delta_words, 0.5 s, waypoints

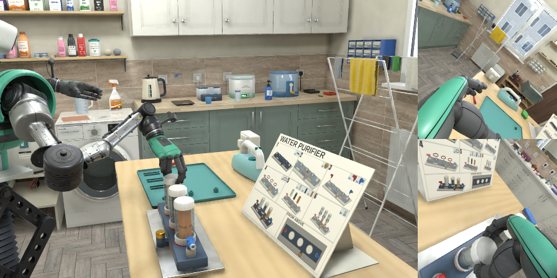R -120 411 1142, 2 100 1, 71 -1 -70, 49, tips 15 12 124, 24 76 126, 6 77 126, -10 41 57, -22 41 52. L -529 205 1693, 79 27 -55, -55 -8 -83, 96, tips 15 12 123, 21 -106 124, 4 -106 125, -13 -107 122, -28 -104 102. Base. Camera 570, 0 24 97, 100 2 0

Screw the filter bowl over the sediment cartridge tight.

R left 2 near 1 tipnear 1 cw 3 tipleft 1 open 11t500494500i500508500m500507500r500500502l500499502 L left 1 up 1 tipaway 0 B500500500
